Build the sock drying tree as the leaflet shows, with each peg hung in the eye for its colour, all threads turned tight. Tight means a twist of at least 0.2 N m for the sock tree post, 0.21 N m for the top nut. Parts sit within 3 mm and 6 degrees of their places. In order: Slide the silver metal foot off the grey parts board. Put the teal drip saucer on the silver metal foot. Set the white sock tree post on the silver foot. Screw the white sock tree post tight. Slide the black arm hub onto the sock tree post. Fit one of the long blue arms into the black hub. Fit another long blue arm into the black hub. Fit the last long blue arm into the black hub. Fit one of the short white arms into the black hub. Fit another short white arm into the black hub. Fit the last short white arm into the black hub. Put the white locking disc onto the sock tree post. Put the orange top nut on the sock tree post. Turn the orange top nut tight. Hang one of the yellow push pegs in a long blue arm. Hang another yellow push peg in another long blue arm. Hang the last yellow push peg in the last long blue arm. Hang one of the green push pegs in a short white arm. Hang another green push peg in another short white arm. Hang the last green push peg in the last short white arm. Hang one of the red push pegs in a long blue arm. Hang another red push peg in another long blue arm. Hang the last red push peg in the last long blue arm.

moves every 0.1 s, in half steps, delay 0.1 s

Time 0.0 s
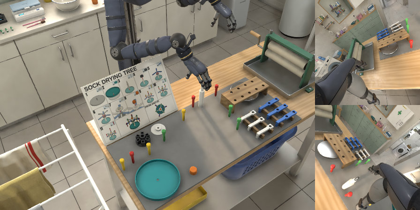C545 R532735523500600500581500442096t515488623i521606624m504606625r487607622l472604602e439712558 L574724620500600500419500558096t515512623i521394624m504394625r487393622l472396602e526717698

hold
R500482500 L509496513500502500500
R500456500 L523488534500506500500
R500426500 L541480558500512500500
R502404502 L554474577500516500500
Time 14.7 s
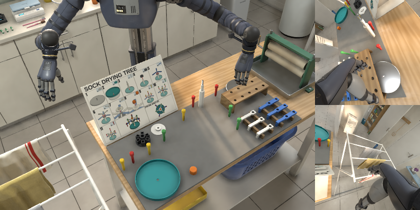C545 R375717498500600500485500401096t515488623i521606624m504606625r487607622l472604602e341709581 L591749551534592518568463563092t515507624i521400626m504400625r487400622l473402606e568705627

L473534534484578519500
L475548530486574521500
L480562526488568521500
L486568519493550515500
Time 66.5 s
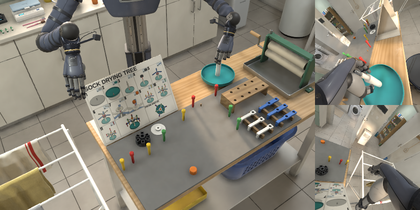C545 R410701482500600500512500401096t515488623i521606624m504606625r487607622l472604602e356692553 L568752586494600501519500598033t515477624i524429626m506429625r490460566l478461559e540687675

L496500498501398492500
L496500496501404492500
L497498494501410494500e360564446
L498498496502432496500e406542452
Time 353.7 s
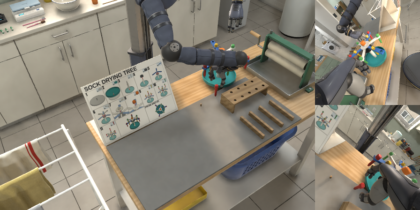C545 R559756546500600501443500582052t515513624i523580625m506580625r490540566l478539559e502689521 L590734635500600500522500597035t515478624i523428625m506428625r490460566l479461560e567691730

R502514500t500509500i500492500m500492500
R504528500498500500500t500512500i500488500m500488500
R502532502t500512500i500488500m500488500
R502526502t500510500i500488500m500488500
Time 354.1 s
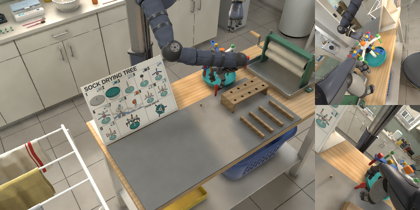C545 R560760546500600500444500583034t515522624i523571625m506571625r490540566l478539559e503691523 L590734635500600500522500597035t515478624i523428625m506428625r490460566l479461560e567691730

R500514500t500509500i500489500m500489500
Rt500509500i500495500m500495500
Rt500503500i500495500m500495500
Rt500498500i500499500m500499500
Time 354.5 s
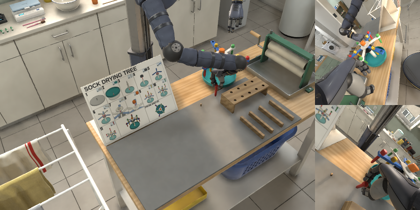C545 R560763546500600500443500582014t515532624i524561626m506561625r490540566l478539559e503691524 L590734635500600500522500597035t515478624i523428625m506428625r490460566l479461560e567691730

R500496500t500502499i500496499m500497499r500500499
R500472500t501508497i499495498m500497498r500500497l501500497
R500442500t501511497i499495498m500496498
R500410500r500500497
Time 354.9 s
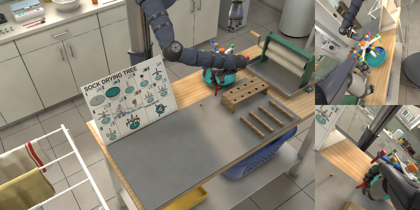C545 R560759546500600499443501582012t515532624i524559625m506559625r490540564l479539558e502690522 L590734635500600500522500597035t515478624i523428625m506428625r490460566l479461560e567691730

R500392502502498502500i499494498m500495498r500500497l501501497
R499384508e500460472
R500386518r500500497e507452470
R503394540500496500500r500501497l500500498e516452477
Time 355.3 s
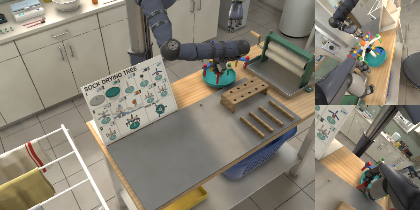C545 R560736547500600500443500582011t515532624i524558625m507558624r490540561l479540555e502681515 L590734635500600500522500597035t515478624i523428625m506428625r490460566l479461560e567691730

R503404562500494500500e527452484
R503422583500492502500r500501497l500500498e538466499
R504438599502492502500e549486516
R505456609502490502500
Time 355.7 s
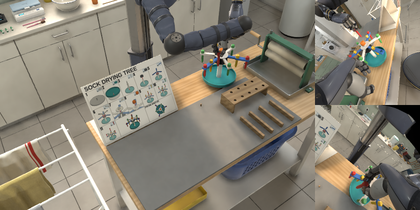C545 R561717561500600499439501579011t515532624i524558625m507558624r490541558l479540552e509674515 L590734635500600500522500597035t515478624i523428625m506428625r490460566l479461560e567691730

R506468613502490500500r500501499l500501499
R506484617500490500500
R504498617500490500500
R504512617502490500500t501510497r500502499l500501499
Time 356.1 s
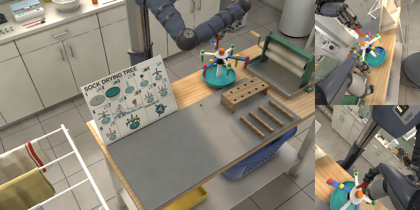C545 R562711586500600499433500574011t515532624i524558625m507558624r490542556l478541551e523677526 L590734635500600500522500597035t515478624i523428625m506428625r490460566l479461560e567691730

R504522615502490500500
R503528607500490500500
R502528593500492498500
R501528562
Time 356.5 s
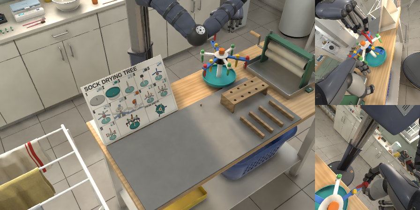C545 R563716610499600499428500569011t515532624i524558625m507558624r490543556l478542550e533682541 L590734635500600500522500597035t515478624i523428625m506428625r490460566l479461560e568691730

R501528532502498500500
R499518510e501502506
hold
R500500498
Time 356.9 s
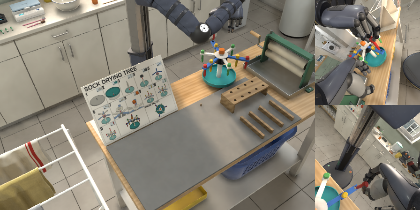C545 R563721616499600500427500568011t515532624i524558625m507558624r490543556l478542550e534683544 L590734635500600500522500597035t515478624i523428625m506428625r490460566l479461560e567691730

hold
hold
R498508500
R496514500
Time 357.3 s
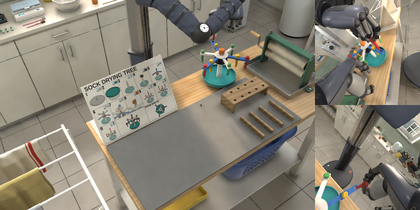C545 R563721616499600500427500568011t515532624i524558625m507558624r490543556l478542550e534683544 L590734635500600500522500597035t515478624i523428625m506428625r490460566l479461560e567691730

R498516500
R500512500
R500512500
R500510500
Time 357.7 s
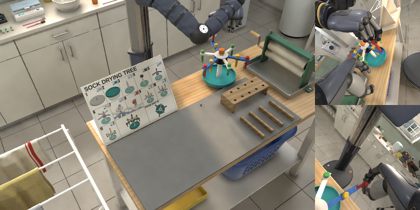C545 R563724616499600500427499568011t515532624i524558625m507558624r490543556l478542550e533685544 L590734635500600500522500597035t515478624i523428625m506428625r490460566l479461560e567691730

R500506500
hold
hold
hold
R498520500
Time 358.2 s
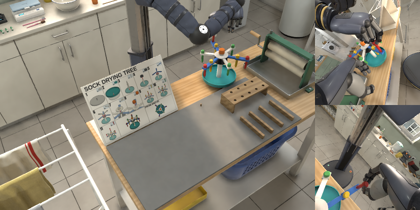C545 R563725616499600500427500568011t515532624i524558625m507558624r490543556l478542550e533685544 L590734635500600500522500597035t515478624i523428625m506428625r490460566l479461560e567691730

R498540500
R498552500
R500552500
R498542500
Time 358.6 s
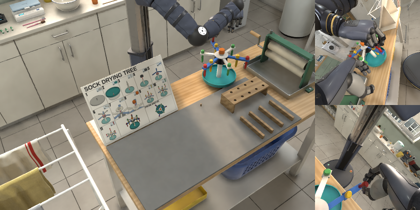C545 R563734616499600500427499568011t515532624i524558625m507558624r490543556l478542550e531689545 L590734635500600500522500597035t515478624i523428625m506428625r490460566l479461560e567691730

R500528500
R500514500
hold
R500500498
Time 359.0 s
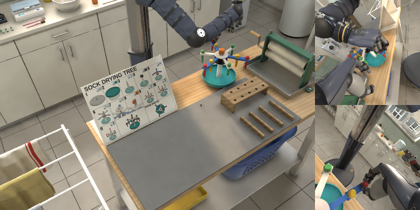C545 R563739617499600500427499568011t515532624i524558625m507558624r490543556l478542550e530690546 L590734635500600500522500597035t515478624i523428625m506428625r490460566l479461560e567691730

hold
hold
hold
Rt502508498i499496499m499496499
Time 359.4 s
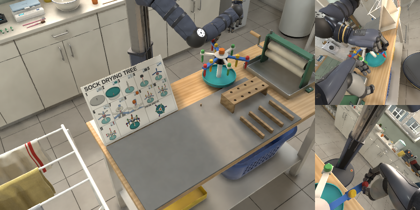C545 R563739616499600500427499568011t515532624i524558625m507558624r490543556l478542550e530690546 L590734635500600500522500597035t515478624i523428625m506428625r490460566l479461560e567691730

R500498500t501503499i500498499m500498499
Rt500499500i500501500m500501500
R498498500t500498500i500502500m501502500
Rt500497500i500503500m500503500
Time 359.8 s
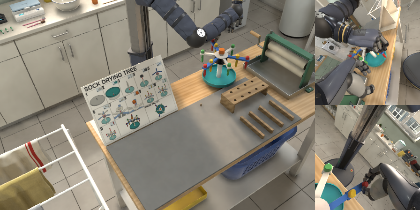C545 R563739616499600500427500568014t516531624i524560625m507559625r490543556l478542550e530690546 L590734635500600500522500597035t515478624i523428625m506428625r490460566l479461560e567691730

R498496498t500496500i500504500m500504500
R497482492500504500500t500490500i500512500m500512500r500498504l500499503
R496464480500508500500t499482500i500519500m500519500
R490454447500518500500t500483500i500519500m500519500r500498507l501498506
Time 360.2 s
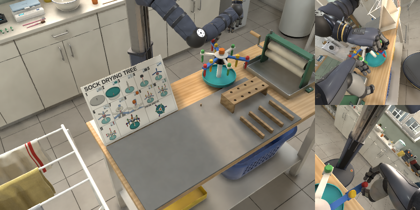C545 R562736615499600500428500569029t516524624i524568625m507568625r490542558l478541552e529689543 L590734635500600500522500597035t515478624i523428625m506428625r490460566l479461560e567691730

R485454414500528500500t500489500r500500504l501499503
R479452394500536500500r500500504
R478448386500538500500l500500502e422466405
R478446384500538500500m499501500r500500502
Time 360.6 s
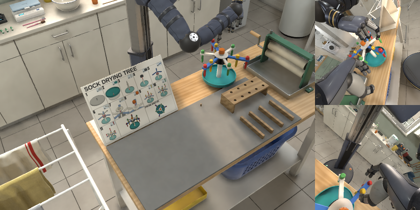C545 R559726597500600500445500583059t515510624i524584625m507583625r490541563l479540556e515684524 L590734635500600500522500597035t515478624i523428625m506428625r490460566l479461560e567691730

R480446386500538502500r500500502
R482448388500538502500l500500502
R482448388500538500500r500499501
R480448386500538500500
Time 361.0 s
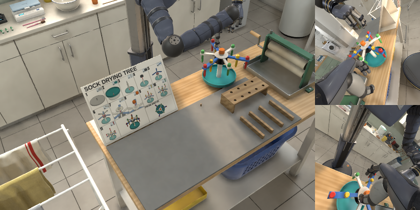C545 R554714572500600500471500596059t515510624i524584625m506584625r490541565l478540558e495675510 L590734635500600500522500597035t515478624i523428625m506428625r490460566l479461560e567691730

R478448386500538502500l501499501
R480446386500538502500
R481448390500536500500
R484458410498530500500e437450483
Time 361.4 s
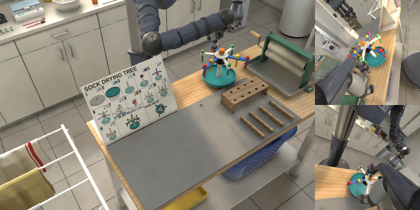C545 R550702547500600501499499600059t515510624i524584625m506584625r490540566l479539560e477664503 L590734635500600500522500597035t515478624i523428625m506428625r490460566l479461560e567691730

R488468433498524502500
R495482463
R499494488500504500500
hold
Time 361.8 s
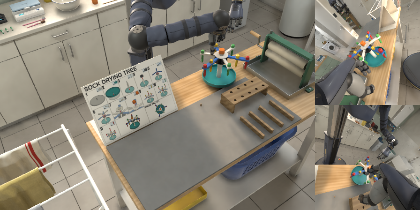C545 R547697535500600500513500599059t515510624i524584625m506584625r490540566l479539560e471659501 L590734635500600500522500597035t515478624i523428625m506428625r490460566l479461560e567691730

hold
hold
hold
hold
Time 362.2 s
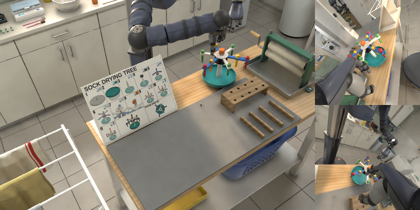C545 R547697535500600500513500599059t515510624i524584625m506584625r490540566l479539560e471659501 L590734635500600500522500597035t515478624i523428625m506428625r490460566l479461560e567691730

hold
hold
hold
hold
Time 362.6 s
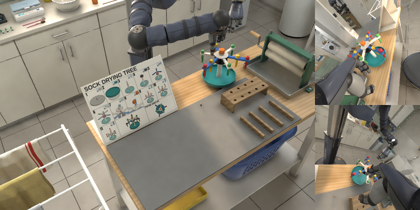C545 R547697535500600500513500599059t515510624i524584625m506584625r490540566l479539560e471659501 L590734635500600500522500597035t515478624i523428625m506428625r490460566l479461560e567691730

hold
hold
hold
hold
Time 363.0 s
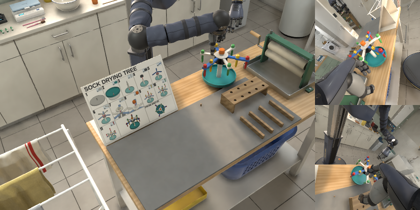C545 R548697535500600500513500599059t515510624i524584625m506584625r490540566l479539560e471659501 L590734635500600500522500597035t515478624i523428625m506428625r490460566l479461560e567691730

done
